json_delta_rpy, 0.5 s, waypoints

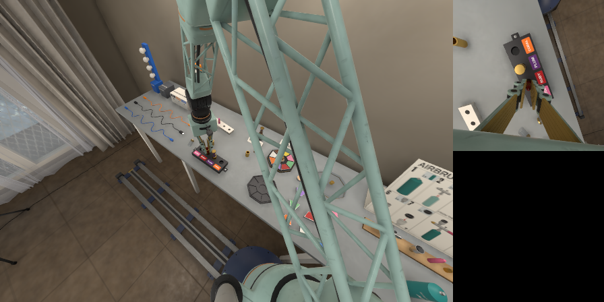R 467 583 68, 0 0 -100, -76 65 0, 13. Base. Camera 45 243 767, 53 27 -81, 45 -89 0

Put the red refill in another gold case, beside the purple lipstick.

{"arm": {"position": {"x": 0.0, "y": 0.0, "z": -3.0}, "rotation": {"roll": 0.1, "pitch": 0.0, "yaw": 0.0}, "grip": 0.19}, "base": {"forward": 0.1, "left": 0.2, "turn_left": 0.0}}
